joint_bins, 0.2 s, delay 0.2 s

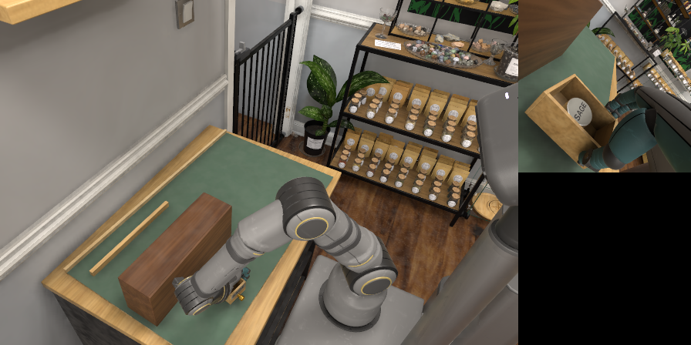R joints -37 32 -1 114 -30 75 158, 338 79 59, -4 -19 -98, -21 -96 19, 53, tips 13 7 105, 17 73 105, 3 73 105. Torso joints 481. Base. Camera 101 537 939, 29 -68 -68, -89 -44 7

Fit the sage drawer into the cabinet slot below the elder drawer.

127 114 128 129 125 137 118 122 128 128 128 128 128 128 128 128 128 128 128 128 128
